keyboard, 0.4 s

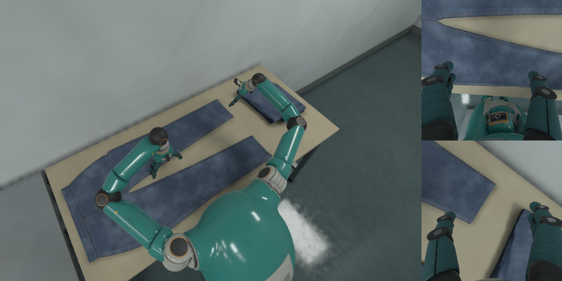R 174 1042 1033, -40 83 38, 35 -24 91, 126, tips 0 -75 146, 12 74 147, -12 74 147. L -174 982 516, 0 100 0, 79 0 61, 126, tips 0 75 145, 12 -74 147, -12 -74 147. Base. Camera 1195, 2 83 56, 100 -3 0

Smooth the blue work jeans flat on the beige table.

R> a52 f26 w32 k6 e19 j8
